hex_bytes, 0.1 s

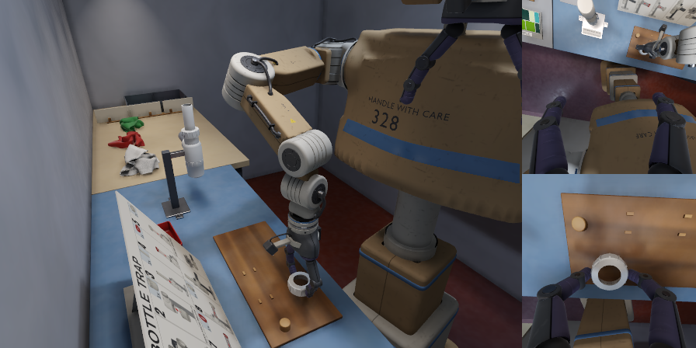R 71 538 525, 0 100 0, -42 0 91, 49, tips 0 -33 146, 0 33 146. L 258 121 415, 0 100 0, -63 0 77, 126, tips 0 75 146, 0 -74 147. Base. Camera 592, -1 46 89, 100 3 0

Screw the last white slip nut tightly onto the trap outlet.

7FD7FD79C800800800B93800800800800800800800800800800800800000800800800800800800800800800
